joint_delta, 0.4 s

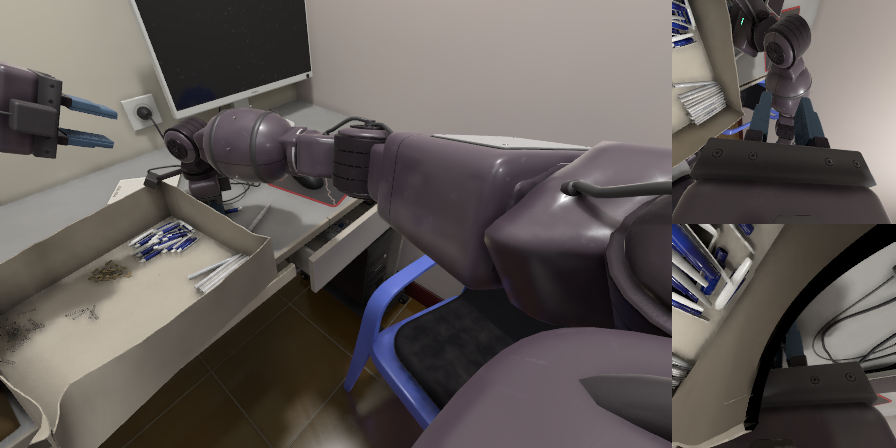R joints 95 43 -54 55 70 -87 -37, 870 -215 12, 0 0 -100, 92 -39 0, 9. L joints 106 39 -50 75 -77 54 -122, 820 -91 266, 11 -84 -53, 9 -52 85, 30. Torso joints 98. Camera 298 -57 443, 55 -51 -67, -68 -73 0

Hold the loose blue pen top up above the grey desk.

R500501500501500499500512
